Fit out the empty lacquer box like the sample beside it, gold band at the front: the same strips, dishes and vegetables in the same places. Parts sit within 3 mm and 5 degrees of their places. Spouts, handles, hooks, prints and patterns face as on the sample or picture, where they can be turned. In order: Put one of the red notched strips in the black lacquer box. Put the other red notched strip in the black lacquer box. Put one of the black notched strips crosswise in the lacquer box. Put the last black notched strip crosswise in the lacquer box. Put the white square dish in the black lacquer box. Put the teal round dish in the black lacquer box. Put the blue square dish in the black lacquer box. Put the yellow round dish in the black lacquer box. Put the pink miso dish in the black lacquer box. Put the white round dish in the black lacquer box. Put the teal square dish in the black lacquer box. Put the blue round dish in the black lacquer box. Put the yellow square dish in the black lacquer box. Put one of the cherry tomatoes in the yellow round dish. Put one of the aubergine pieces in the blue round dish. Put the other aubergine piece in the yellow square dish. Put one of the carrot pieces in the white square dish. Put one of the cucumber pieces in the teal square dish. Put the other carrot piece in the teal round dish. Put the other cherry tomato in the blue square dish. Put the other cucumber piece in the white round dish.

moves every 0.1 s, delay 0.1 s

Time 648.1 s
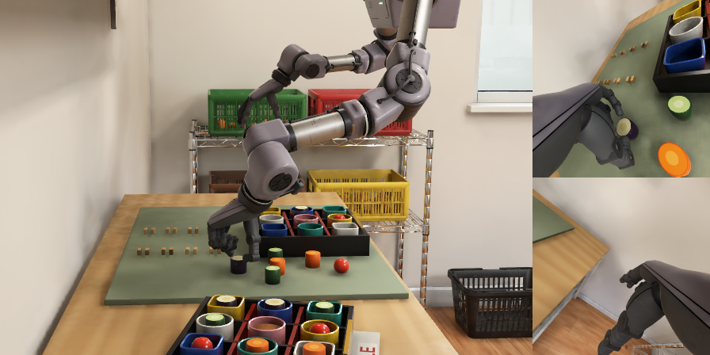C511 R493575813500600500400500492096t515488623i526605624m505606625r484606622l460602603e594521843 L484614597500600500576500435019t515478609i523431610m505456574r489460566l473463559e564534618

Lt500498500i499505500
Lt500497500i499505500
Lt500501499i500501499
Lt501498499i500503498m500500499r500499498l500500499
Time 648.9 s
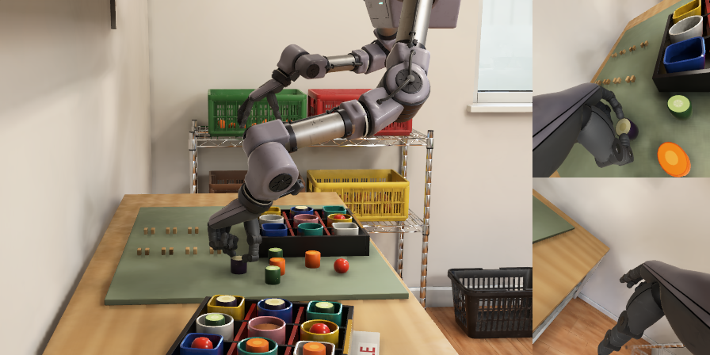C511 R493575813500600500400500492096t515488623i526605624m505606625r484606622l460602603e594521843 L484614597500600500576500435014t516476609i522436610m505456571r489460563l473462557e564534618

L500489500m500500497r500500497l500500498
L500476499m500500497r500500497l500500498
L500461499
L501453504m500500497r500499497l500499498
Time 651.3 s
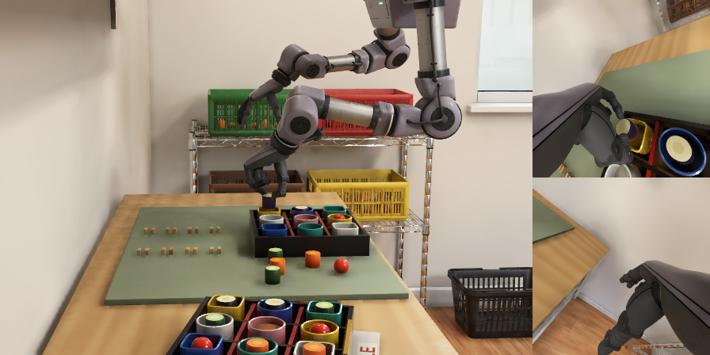C511 R493575813500600500400500492096t515488623i526605624m505606625r484606622l460602603e594521843 L498599669500600500576500435015t515475609i522436610m505455563r488458556l472460551e593552669

L500518500
L500512500
L500507500
hold
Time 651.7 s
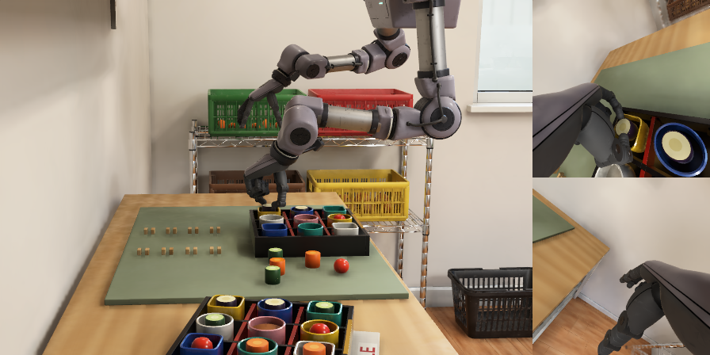C511 R493575813500600500400500492096t515488623i526605624m505606625r484606622l460602603e594521843 L498605669500600500576500435015t515475609i522436610m505455563r488458556l472460551e593552669

hold
hold
Lt501497499i500504499
Lt501500500i500501500
Lt500501500i500499500
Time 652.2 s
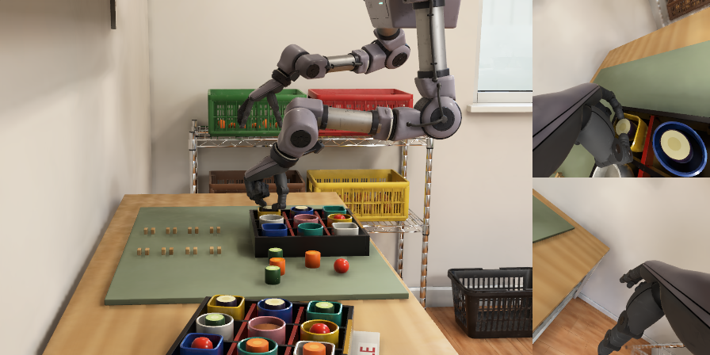C511 R493575813500600500400500492096t515488623i526605624m505606625r484606622l460602603e594521843 L498606669500600500576500435015t516475609i522436610m505455563r488458556l472460551e593552669

hold
Lt499502500i500498500
Lt500504500i501495500m500501504r500501504l500501503
Lt500507501i501492500m500502507r500501505l501502505
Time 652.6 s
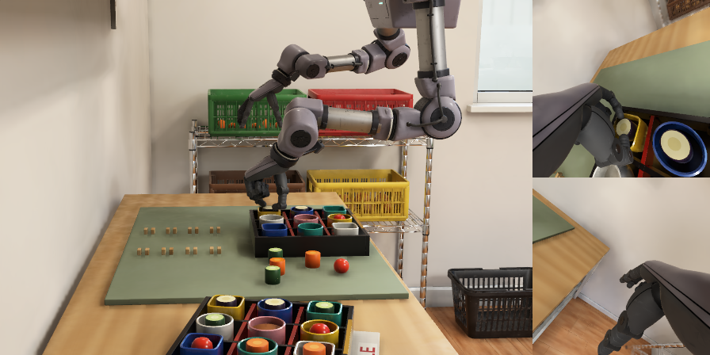C511 R493575813500600500400500492096t515488623i526605624m505606625r484606622l460602603e594521843 L498606669500600500576500435018t515478609i523433610m505455564r488458557l472461552e593552669

Lt500506500i501491500m500502507r500501505l501502505
Lt500503499m500500506r500501505l500501505
Lm500499504r500501505
Lm500499503
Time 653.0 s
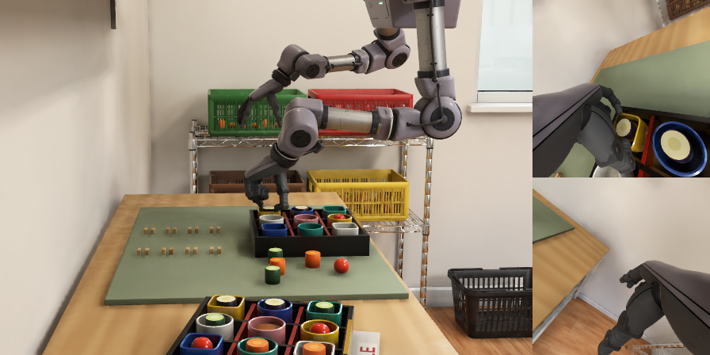C511 R493575813500600500400500492096t515488623i526605624m505606625r484606622l460602603e594521843 L498606669500600500576500435027t515483608i523425610m505457572r489460564l473463558e593552669

Ll500500501
L500495496r500500501l500500501
L501486491
L502484477
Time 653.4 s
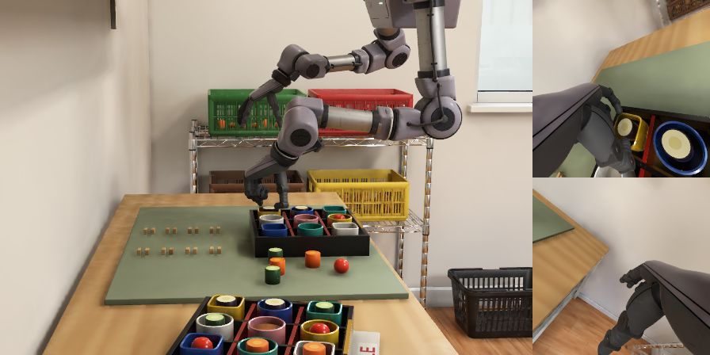C511 R493575813500600500400500492096t515488623i526605624m505606625r484606622l460602603e594521843 L499603667500600500576500435028t515483608i524424610m505456574r489460566l473463559e594552667

L502490459
L502496445
L503498440
L503499441
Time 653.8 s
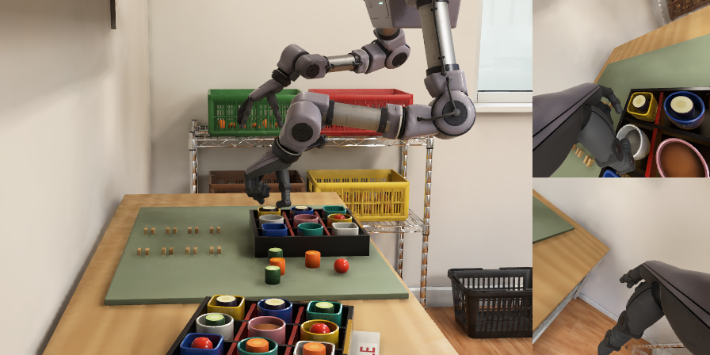C511 R493575813500600500400500492096t515488623i526605624m505606625r484606622l460602603e594520843 L500600647500600500576500435028t515483608i524424610m505456574r489460566l473463559e596546640

L503500442
L503500442
L503500441
L503500440
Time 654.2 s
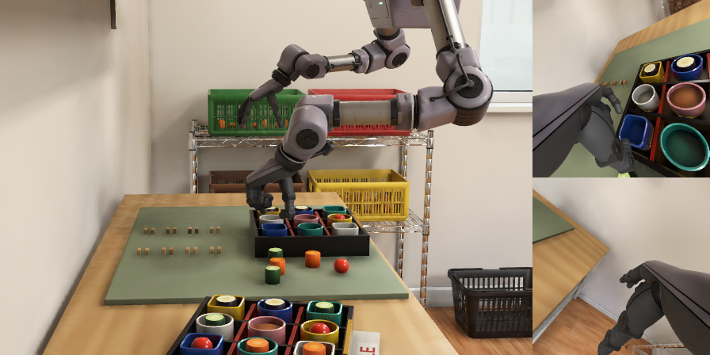C511 R493575813500600500400500492096t515488623i526605624m505606625r484606622l460602603e594520843 L501600623500600500576500435028t515483608i524424610m505456574r489460566l473463559e596533616

L503500442
L503505444
L502514450
L502522464
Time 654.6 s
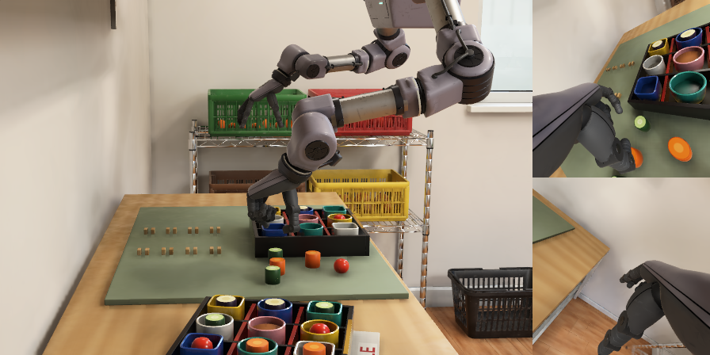C511 R493575813500600500400500492096t515488623i526605624m505606625r484606622l460602603e594520843 L502603600500600500576500435028t515483608i524424610m505456574r489460566l473463559e590524605

L501524481
L501519494
L500510500
hold
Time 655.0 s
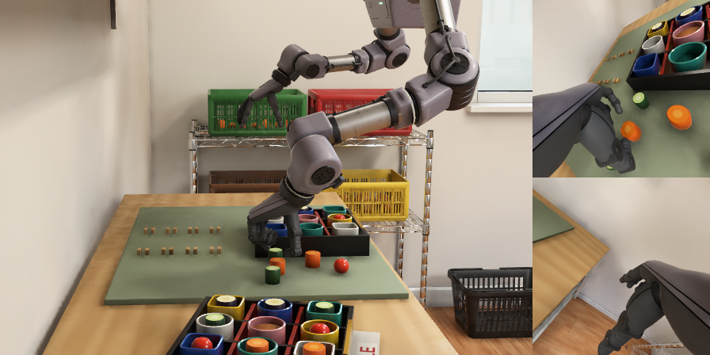C511 R493575813500600500400500492096t515488623i526605624m505606625r484606622l460602603e594521843 L503610595500600500576500435028t515483608i524424610m505456574r489460566l473463559e585528608

hold
hold
L500505500t500495500i499504499
L500509501t500493500i499505499
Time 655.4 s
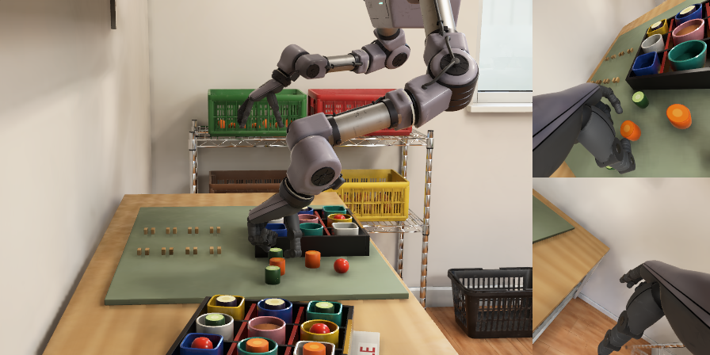C511 R493575813500600500400500492096t515488623i526605624m505606625r484606622l460602603e594521843 L503611595500600500576500435026t515482608i523425610m505456574r489460566l473463559e585528609

L500509501i499505500
L501505500500501500500i499505500
Li499505500
Lt500499500i499505500
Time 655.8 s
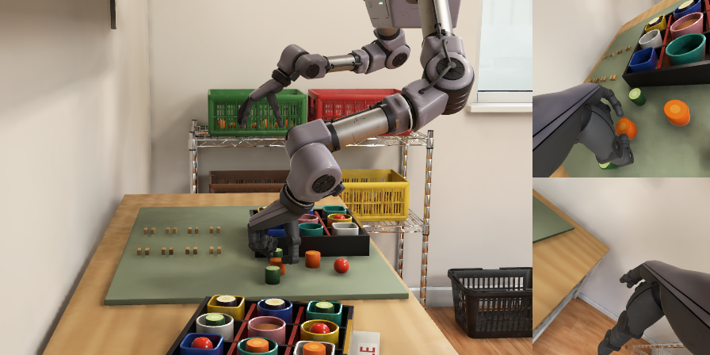C511 R493575813500600500400500492096t515488623i526605624m505606625r484606622l460602603e594521843 L503614595500600500576500435017t515476608i523432609m505456574r489460566l473463559e584529610

Lt500498500i499505500
Lt500497500i499505500
Lt500497500i499505500
Lt501500499i500502499
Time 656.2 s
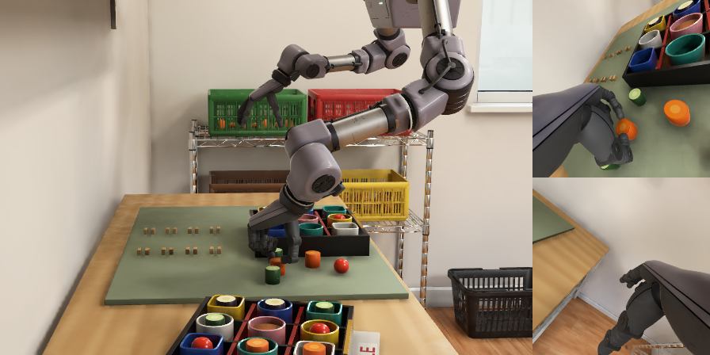C511 R493575813500600500400500492096t515488623i526605624m505606625r484606622l460602603e594521843 L503613595500600500576500435014t515475609i522436610m505456574r489460566l473463559e584529610

L500501500t501497498i500504497m500500498r500500498l500500498
Lt501494498i500505497m500500497r500500497
Lm500500497r500500497l500500497
L500498500m500500497r500500497
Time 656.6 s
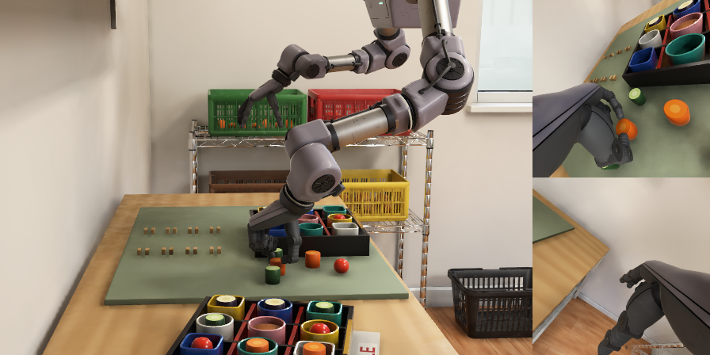C511 R493575813500600500400500492096t515488623i526605624m505606625r484606622l460602603e594521843 L503614595500600500576500435013t515475608i522436610m505456571r489460563l473463557e584530610

L500489500t501495498m500500497r500500497l500500498
L500477500m500500497r500500497l500500498
L504463503500502500500
L510456510500503500500m500500497r500499497l500499498
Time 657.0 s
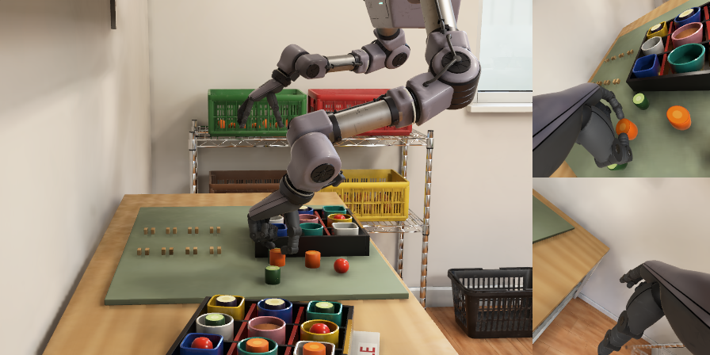C511 R493575813500600500400500492096t515488623i526605624m505606625r484606622l460602603e594520843 L503605595500600500575500434013t515474609i522436610m505456568r489460560l473463555e588523604

L522465523500505500500
L533479535501507500500m500500497r500499498l500499498
L539492542501507500500
L539498542501507500500m500499498r500499498l500499498
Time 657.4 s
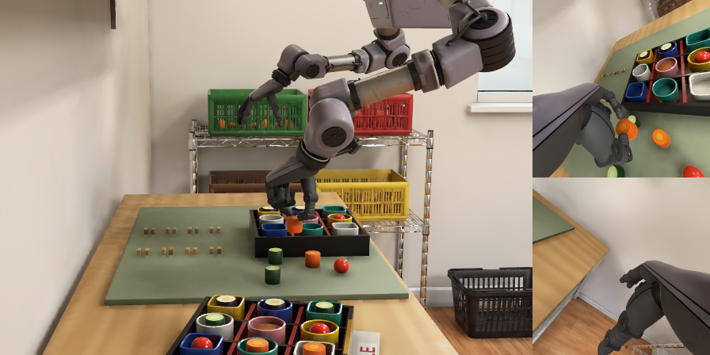C511 R493575813500600500400500492096t515488623i526605624m505606625r484606622l460602603e594520843 L515594608500600499569499428013t515474609i522436610m505456564r488459557l473461553e599504594

L540500543501507500500
L539501543501508500500
L538502541500508500500
L536505539500507500500
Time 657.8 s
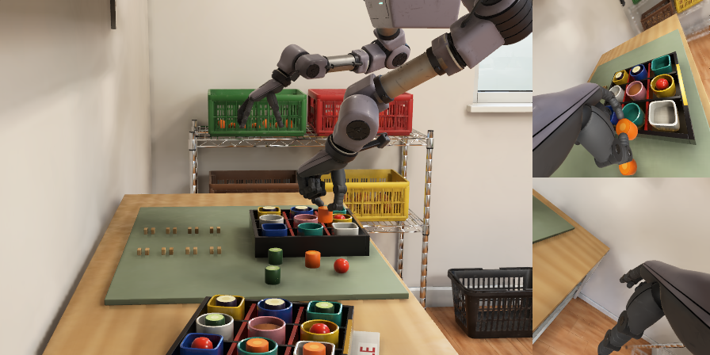C511 R493575813500600500400500492096t515488623i526605624m505606625r484606622l460602603e594520843 L531595626500600499561500421014t515474609i522436610m505455563r488458556l472461551e607496592

L526510527501505500500
L515513516501503499500
L506509507500502499500
L502503502500501500500
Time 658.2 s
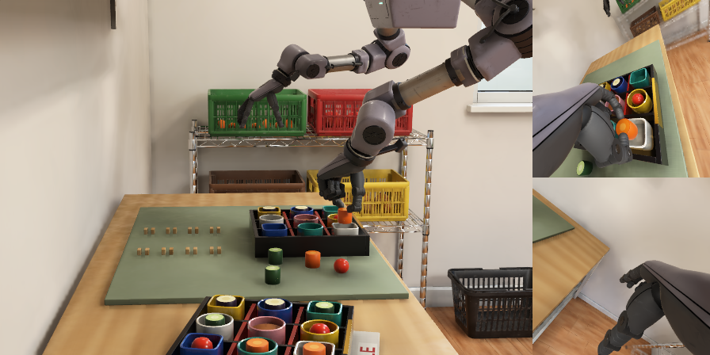C511 R493575813500600500400500492096t515488623i526605624m505606625r484606622l460602603e594521843 L539599634500600500557500418014t515474609i522436610m505455563r488458556l472461551e616504600

L500500499
hold
L500502500
L500509500
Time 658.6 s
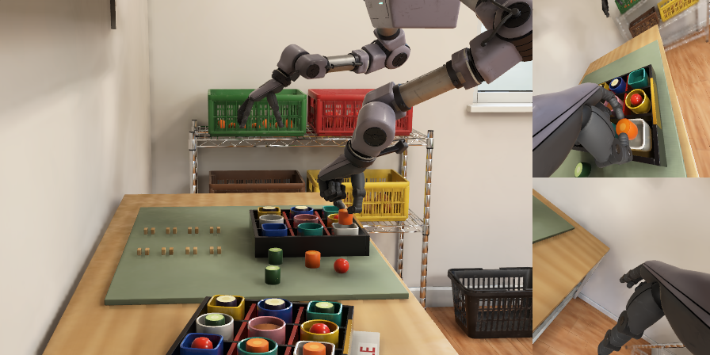C511 R493575813500600500400500492096t515488623i526605624m505606625r484606622l460602603e594521843 L539599634500600500557500418014t515474609i522436610m505455563r488458556l472461551e616504600

L500516500
L500518501
L500513500
L500507500
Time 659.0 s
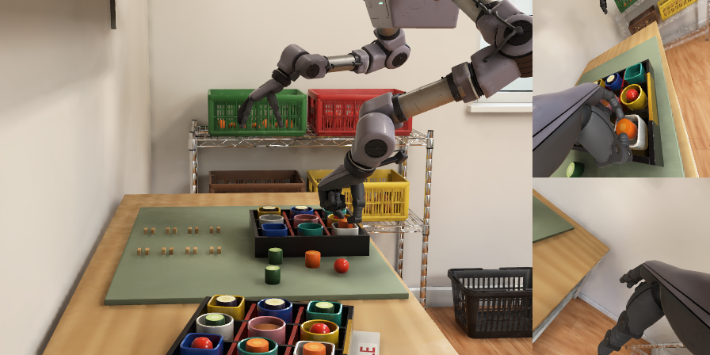C511 R493575813500600500400500492096t515488623i526605624m505606625r484606622l460602603e594521843 L539605634500600500557500418014t515474609i522436610m505455563r488458556l472461551e619513607

hold
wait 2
Lt501498499i500503499
Lt500499500i500501500
Lt500501500i500499500
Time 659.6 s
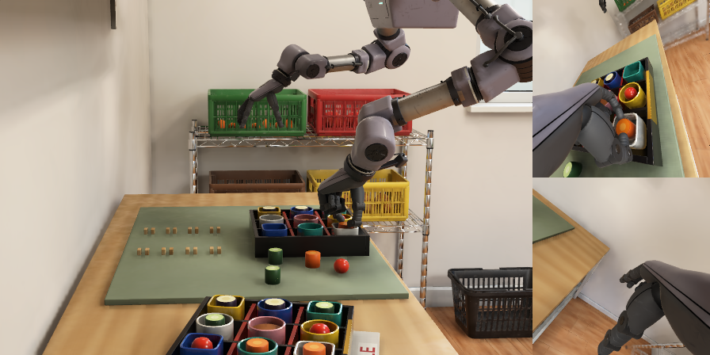C511 R493575813500600500400500492096t515488623i526605624m505606625r484606622l460602603e594521843 L539606634500600500557500418014t515474609i522436610m505455563r488458556l472461551e619514608

hold
Lt500502500i500498500
Lt500504500i500494500m500501504r500501504l500501503
Lt500507502i501492500m500500506r500502506l500501504
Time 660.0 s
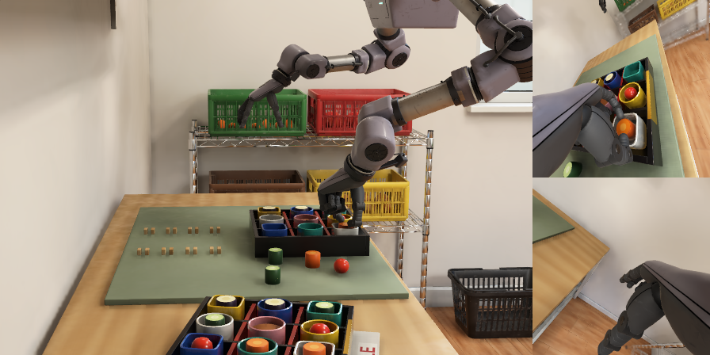C511 R493575813500600500400500492096t515488623i526605624m505606625r484606622l460602603e594521843 L539606634500600500557500418016t515476609i523434610m505455563r488458556l472461551e619514608

Lt500507500i501492500m500500506r500502508l500501505
Lt500503500m500500506l500501505
Lt500501499m500501505r500500504
hold
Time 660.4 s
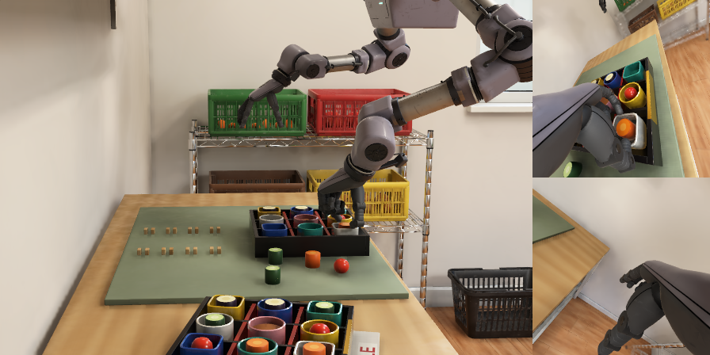C511 R493575813500600500400500492096t515488623i526605624m505606625r484606622l460602603e594521843 L539606634500600500557500418027t515483609i523426610m505456571r489460564l473462558e619514608

Ll500500501
L499494499m500500501l500500501
L499484498
L492481489
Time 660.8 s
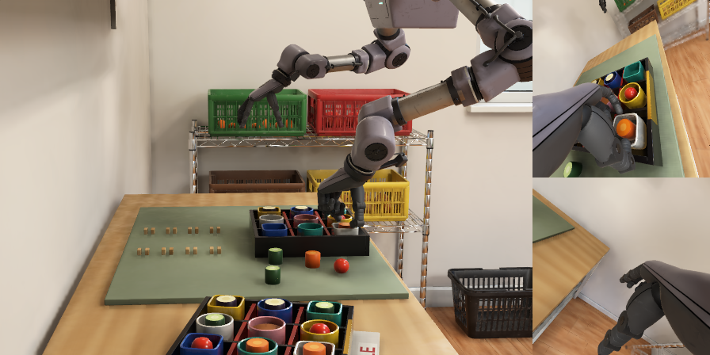C511 R493575813500600500400500492096t515488623i526605624m505606625r484606622l460602603e594520843 L539604634500600500557500418027t515483609i523425610m505456574r489460566l473463559e618510604

L481486474
L470493462
L466497456
L467499456
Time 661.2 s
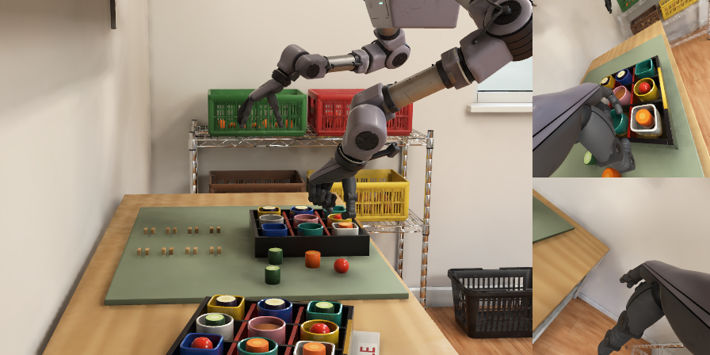C511 R493575813500600500400500492096t515488623i526605624m505606625r484606622l460602603e594521843 L530599622500600500557500418027t515483609i523425610m505456574r489460566l473462559e606504595

L466500455
L466500455
L466500456
L467500456
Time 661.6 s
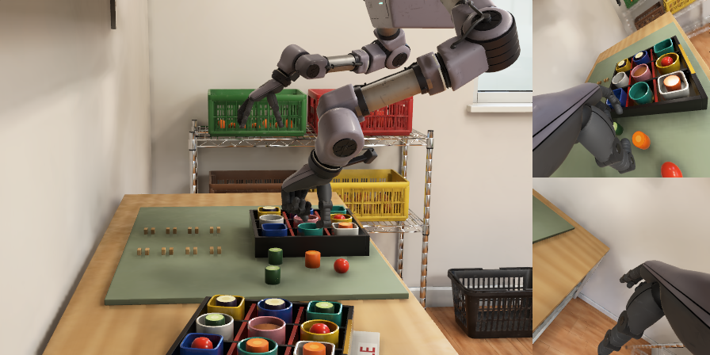C511 R493575813500600500400500492096t515488623i526605624m505606625r484606622l460602603e594521843 L516599604500600501557501418027t515483609i523425610m505456574r489460566l473462559e595513597

L467501456
L469508459
L475520466
L483528478
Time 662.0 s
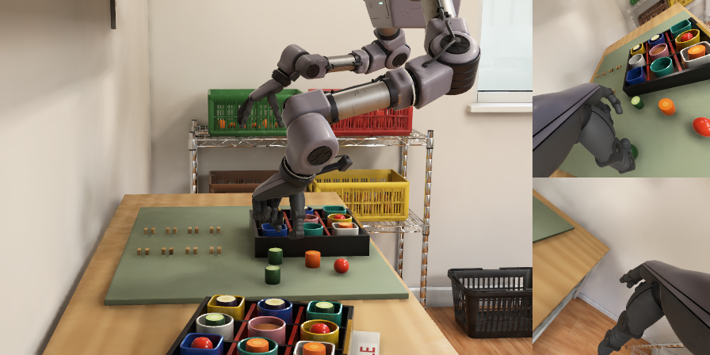C511 R493575813500600500400500492096t515488623i526605624m505606625r484606622l460602603e594521843 L503601586499600501556501417027t515483609i523425610m505456574r489460566l473462559e574523604

L493526491
L499519498
L501510500
L501503500499500499500
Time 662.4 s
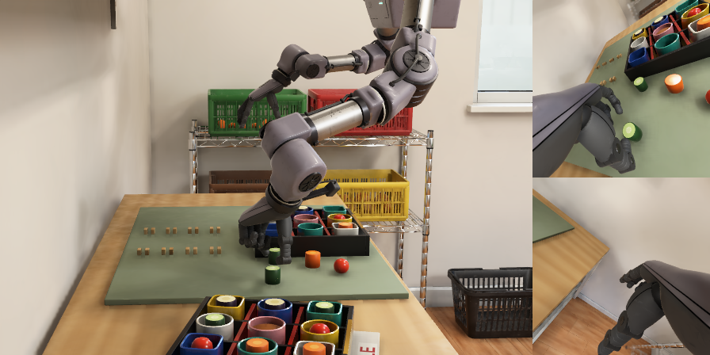C511 R493575813500600500400500492096t515488623i526605624m505606625r484606622l460602603e594521843 L500610582500600501557501417027t515483609i523425610m505456574r489460566l473462559e564526609

hold
hold
L500505499t501495500i500504500
L500510499t500493500i499505500
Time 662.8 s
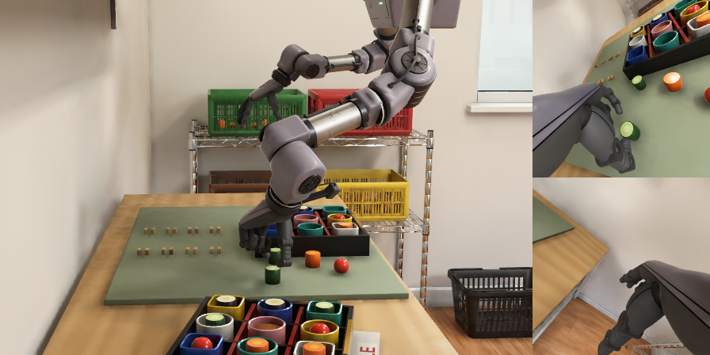C511 R493575813500600500400500492096t515488623i526605624m505606625r484606622l460602603e594521843 L500610582500600500556500417027t515483609i523425610m505456574r489460566l473462559e564527609

L499509501i499505500
L500505501i500506500
L500502500i499506500
Lt500499500i499506500
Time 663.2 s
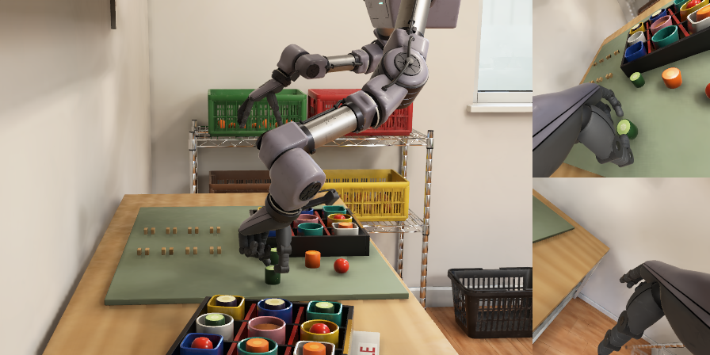C511 R493575813500600500400500492096t515488623i526605624m505606625r484606622l460602603e594521843 L500613582500600500556500417016t515476609i523433610m505456574r489460566l473462559e561527610

Lt500498500i499506500
Lt500497500i499506500
Lt500501499i500501499
Lt501498498i500503497m500500499l500500499
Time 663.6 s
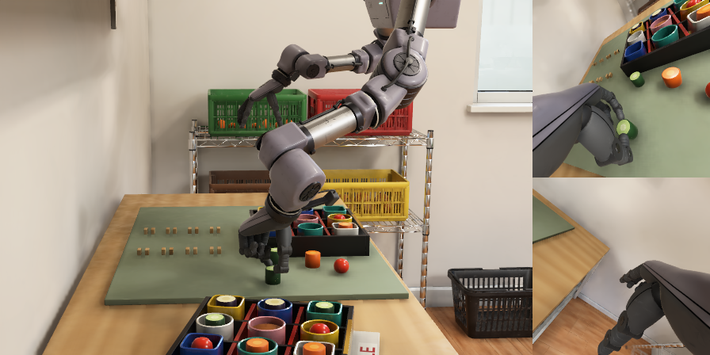C511 R493575813500600500400500492096t515488623i526605624m505606625r484606622l460602603e594521843 L500614582500600500556500417013t515475609i522438611m505456574r489460566l473462559e561527610

Lt501496498i500504497m500500497r500500497l500500498
L500500500t501495499l500500497
Lt501495499i500506498m500500497r500500497
L500498500t501495498m500500497r500500497l500500498
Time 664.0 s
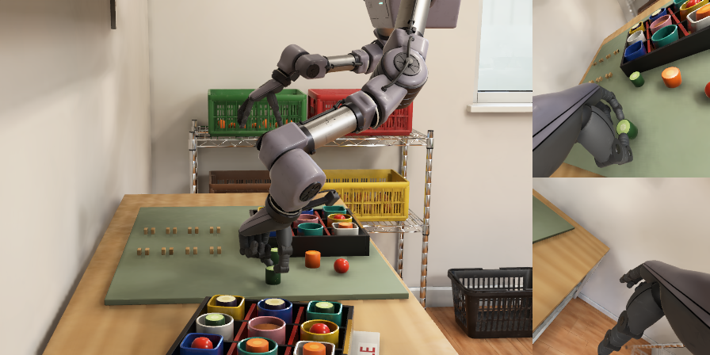C511 R493575813500600500400500492096t515488623i526605624m505606625r484606622l460602603e594521843 L500614582500600500556500417012t515474609i522438610m505456572r489460563l473462557e561527610

L500489500m500500497l500500498
L500477499m500500497r500500497l500500498
L501462499
L502453503i499507497m500500497r500499497l500499498
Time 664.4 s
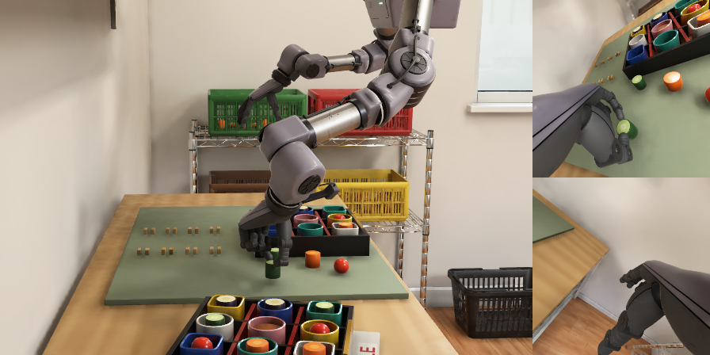C511 R493575813500600500400500492096t515488623i526605624m505606625r484606622l460602603e594520843 L500607582500600500556500417012t515474609i522438610m505456568r489460560l473462555e569525606

L508463520500500500500
L515480539m500500497r500499498l500499498
L521495553
L522498555
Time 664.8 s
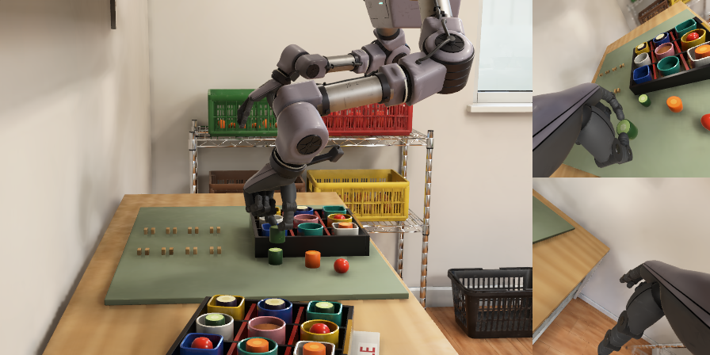C511 R493575813500600500400500492096t515488623i526605624m505606625r484606622l460602603e594520843 L505594593501600499556499417012t515474609i522438610m505456565r488459557l473461552e587516599

L522500554m500499498r500499499l500499499
L522500554
L522500555
L522500554
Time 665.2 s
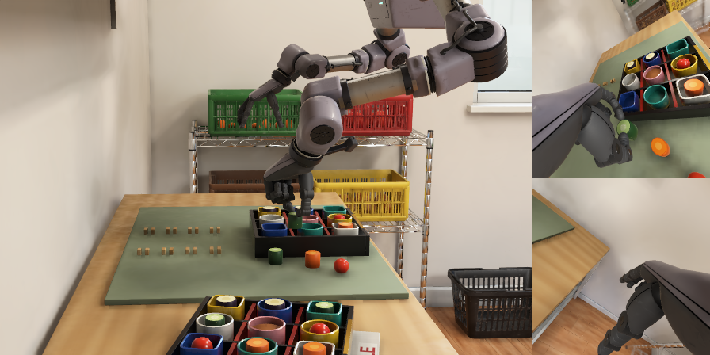C511 R493575813500600500400500492096t515488623i526605624m505606625r484606622l460602603e594521843 L514594615501600499557499418012t515474609i522438610m505455562r488458556l472460551e600513599

L522501554
L522501553
L522501554
L522500555
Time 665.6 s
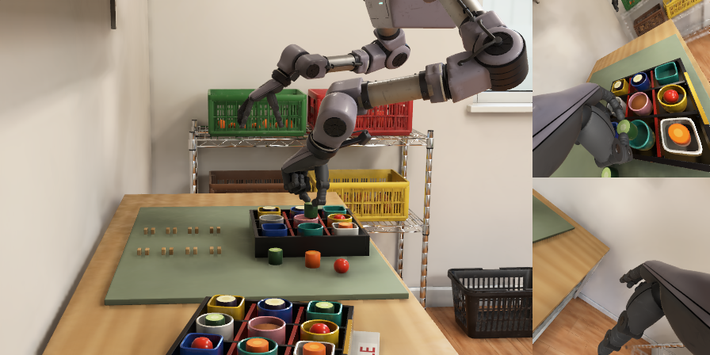C511 R493575813500600500400500492096t515488623i526605624m505606625r484606622l460602603e594521843 L523594638500600499557499418012t515474609i522438610m505455562r488458556l472460551e612523612

L521500554
L521500553
L521501553
L520503548
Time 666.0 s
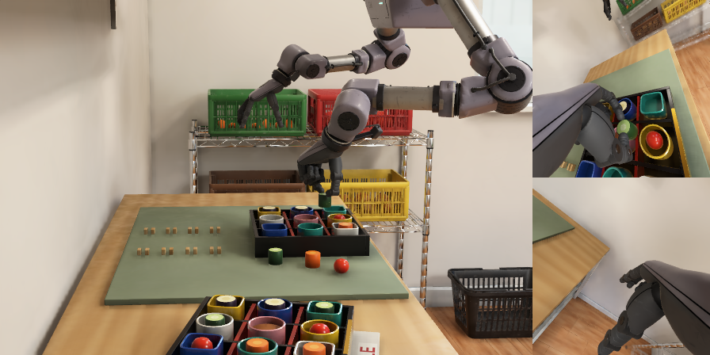C511 R493575813500600500400500492096t515488623i526605624m505606625r484606622l460602603e594521843 L532594660500600499557500418012t515474609i522438610m505455562r488458556l472460551e624537644

L513509533
L507514518
L502511505
hold
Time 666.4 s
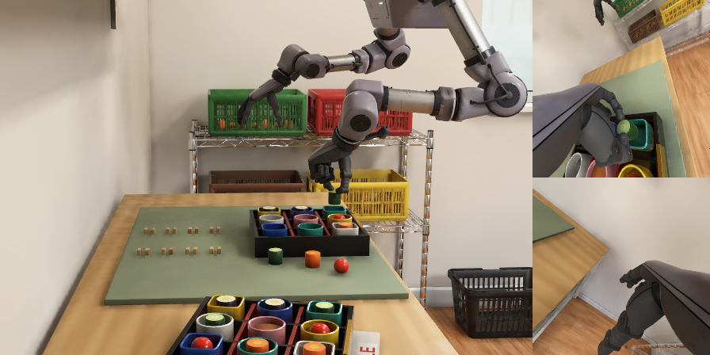C511 R493575813500600500400500492096t515488623i526605624m505606625r484606622l460602603e594521843 L536598672500600500557499418012t515474609i522438610m505455562r488458556l472460551e626539663

hold
hold
L499509500
L499517500
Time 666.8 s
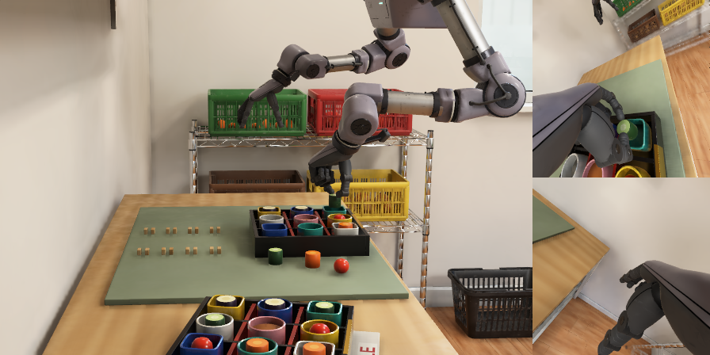C511 R493575813500600500400500492096t515488623i526605624m505606625r484606622l460602603e594521843 L536600672500600500557499418012t515474609i522438610m505455562r488458556l472460551e625540663

L499518501
L500513500
L500507500
hold
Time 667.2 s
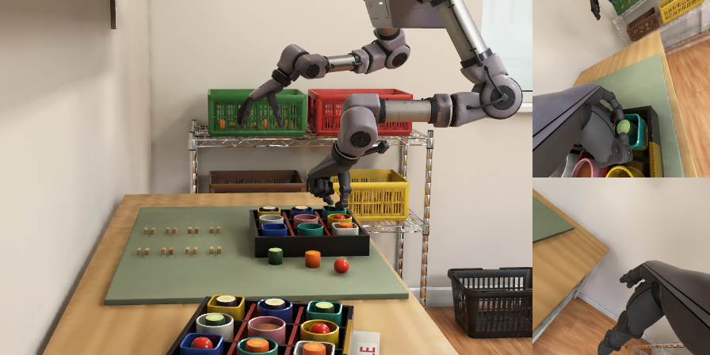C511 R493575813500600500400500492096t515488623i526605624m505606625r484606622l460602603e594521843 L536606672501600500557500418012t515474609i522438610m505455562r488458556l472460551e624540664

L500500500
hold
Lt500496498i500505497
Lt500499499i500502499
Lt500501500i500499500
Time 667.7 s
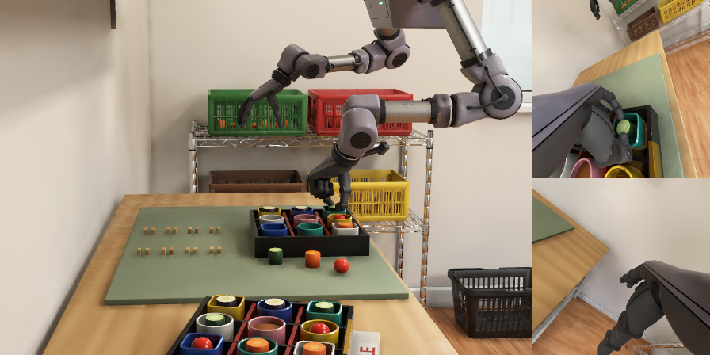C511 R493575813500600500400500492096t515488623i526605624m505606625r484606622l460602603e594521843 L536606672500600500557500418012t515474609i522438610m505455562r488458556l472460551e624540664

hold
Lt500502500i500499500
Lt500503500i500496500m500501503r500501502l500501502
Lt501505500i501492499m500501507r500501505l500501504
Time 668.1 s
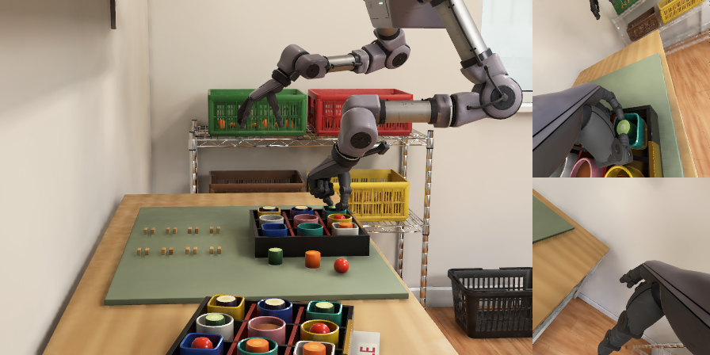C511 R493575813500600500400500492096t515488623i526605624m505606625r484606622l460602603e594521843 L536606672500600500557499418015t515476609i522436610m505456563r488458556l472461552e624540664

Lt501507500i501490499m500502507r500502508l500501505
Lt500507500i501491499m500500506l500501505
Lt500504500m500500505r500501505l500501504
Lt500501500i500498500
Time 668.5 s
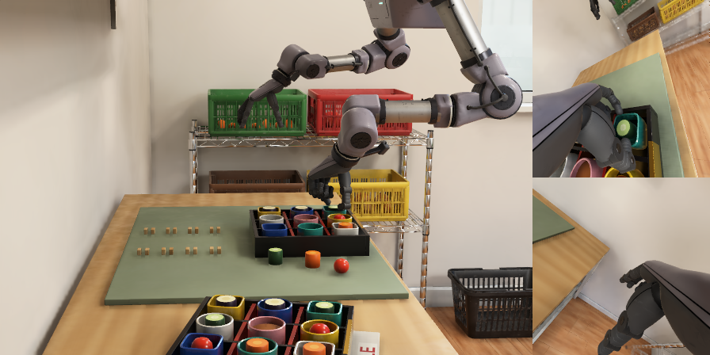C511 R493575813500600500400500492096t515488623i526605624m505606625r484606622l460602603e594521843 L536606672500600500557499418028t515484609i523425609m505457571r489460564l473462558e624540664

Lt500499500m500500503
L500498500l500500501
L500489499t500499500
L498481494
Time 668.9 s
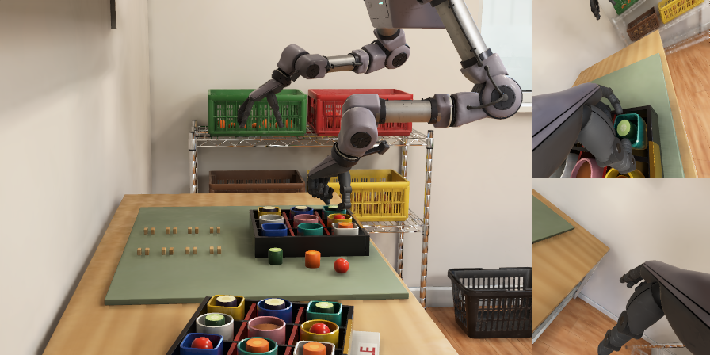C511 R493575813500600500400500492096t515488623i526605624m505606625r484606622l460602603e594521843 L536604672500600500557500418028t516483609i524425609m505457574r489460566l473462559e625540664

L494482477500503500500
L489489458500505500500
L486495445500506500500
L486499444501506500500
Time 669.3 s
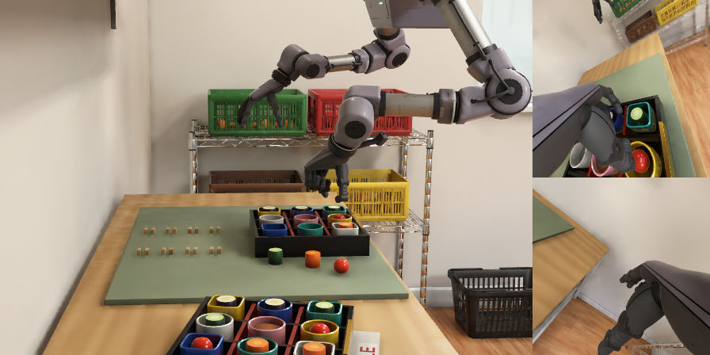C511 R493575813500600500400500492096t515488623i526605624m505606625r484606622l460602603e594520843 L532599657501600499552499414027t516483609i524425609m505457574r489460566l473462560e621535636

L486501444501506501500
L486500443500506501500
L486500443500506500500
L486500444500506500500
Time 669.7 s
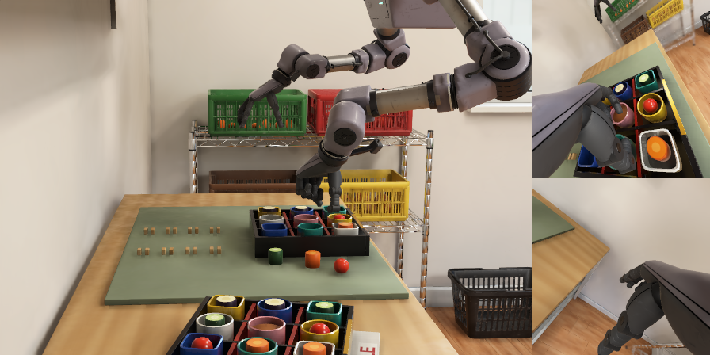C511 R493575813500600500400500492096t515488623i526605624m505606625r484606622l460602603e594520843 L527599634500600500544500410027t516483609i524425609m505457574r489460566l473462560e609519607

L486499443500506500500
L487501446500506500500
L488513454500505500500
L491525464500504500500
